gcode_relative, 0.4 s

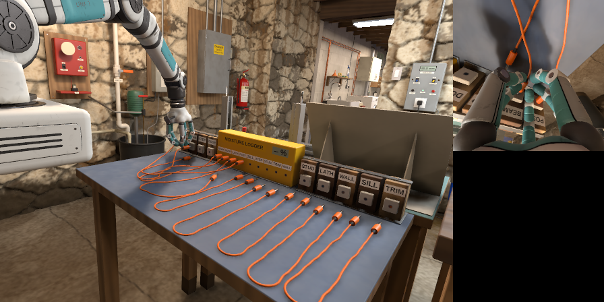R 693 354 824, 11 0 -99, 44 90 5, 20, tips 0 -19 145, 17 -5 145, 10 14 145, -10 16 146, -18 -9 146. Base. Camera 4 -519 1074, 72 65 -24, 68 -74 6

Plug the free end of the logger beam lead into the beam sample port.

G91 G1 X-8.6 Y-1.4 Z-20.0 A-0.5 B-1.7 C3.8 S15.9
M100 (thumb) 0.0 4.0 0.6
M100 (index) -4.8 1.3 0.9
M100 (middle) -2.0 -2.5 1.2
M100 (ring) 1.1 -4.4 1.0
M100 (little) 4.1 2.5 0.8
